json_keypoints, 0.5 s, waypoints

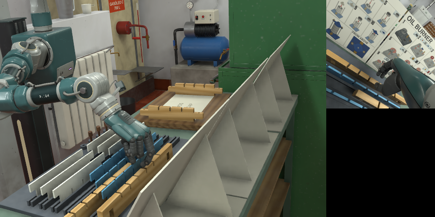R 603 -513 98, 0 0 -100, 98 -17 0, 19, tips 15 30 124, 24 64 125, 7 64 125, -10 40 66, -21 39 60. Base. Camera 939 -1341 551, -28 90 -34, 96 27 -7
{"arm": {"points": [602.1, -512.7, 217.8, 583.5, -509.4, 97.7, 621.9, -516.2, 97.9], "thumb": [15.1, 30.0, 124.2], "index": [23.8, 63.6, 125.4], "middle": [6.8, 64.3, 125.0], "ring": [-10.0, 40.4, 66.1], "little": [-21.2, 39.1, 59.8]}, "base": [0.0, 0.0, 0.000]}

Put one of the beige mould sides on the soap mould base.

{"arm": {"points": [601.2, -512.0, 182.5, 582.7, -507.3, 62.5, 620.8, -514.3, 62.6], "thumb": [15.2, 30.0, 124.2], "index": [23.7, 63.2, 125.3], "middle": [6.8, 64.4, 124.9], "ring": [-10.1, 40.4, 66.2], "little": [-20.8, 39.2, 59.7]}, "base": [0.0, 0.1, 0.000]}
